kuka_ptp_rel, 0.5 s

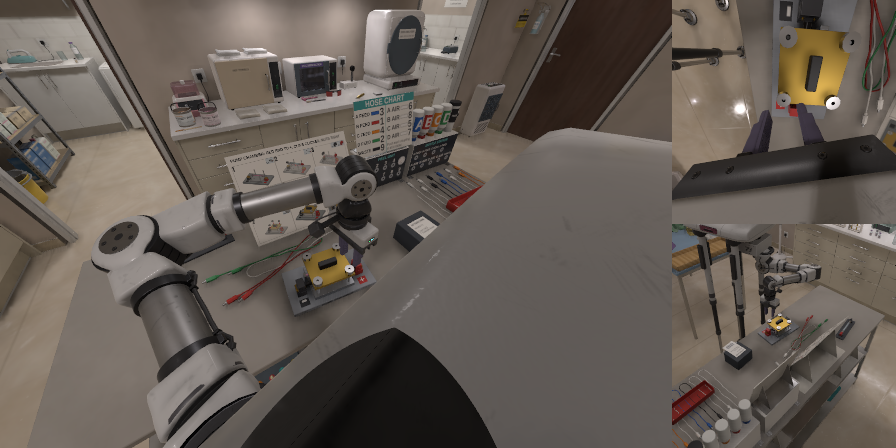R joints -7 95 77 125 79 97 154, 459 -319 147, 0 -1 -100, 100 -4 0, 36. Torso joints 645. Base. Camera 230 -56 591, 53 -49 -69, -68 -73 0

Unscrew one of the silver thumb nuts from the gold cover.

PTP_REL {A1 -0.12, A2 -1.40, A3 1.89, A4 0.62, A5 2.16, A6 -0.82, A7 3.39}
